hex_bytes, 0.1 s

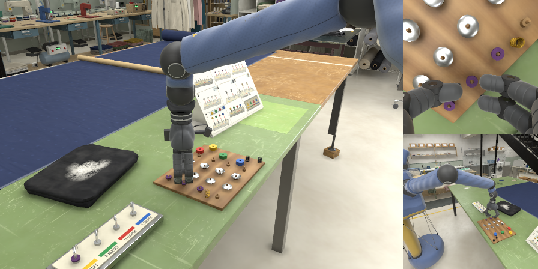R -55 531 827, 0 100 -1, 9 -1 -100, 20, tips 0 -22 158, 15 20 160, -15 21 160. Base. Camera 1422, 0 43 90, 100 0 0

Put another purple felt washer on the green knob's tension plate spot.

809809814800800800DD8800800800800800800800800800800800800
